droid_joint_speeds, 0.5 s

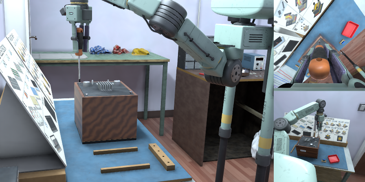R joints -30 122 81 69 62 108 1, 762 -100 305, 0 0 -100, -73 -69 0, 29. Torso joints 611. Base. Camera 868 1120 441, -25 -94 -24, -97 25 4

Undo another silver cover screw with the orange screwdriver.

[-0.01, 0.01, 0.01, 0.01, -0.02, -0.01, -2.04, 1.00, 0.001, 0.000, 0.000, 0.000]
